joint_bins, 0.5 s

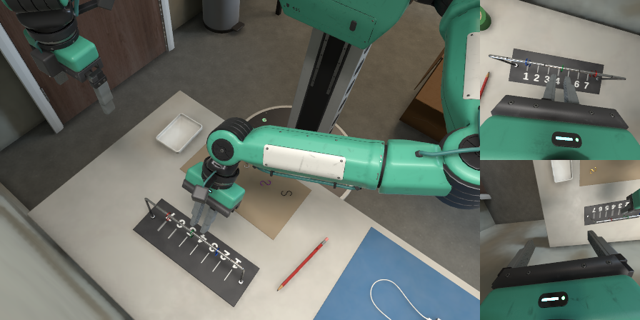R joints 99 41 -89 88 -83 97 -133, 649 -244 306, 0 0 -100, 0 100 0, 110. L joints 83 20 -101 93 -127 71 81, 671 26 102, 49 -1 -87, -2 -100 0, 16. Torso joints 639. Camera 873 218 798, -46 -26 -85, -56 83 5

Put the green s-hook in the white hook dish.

128 128 128 128 128 128 128 255 127 125 129 116 130 123 120 38 128
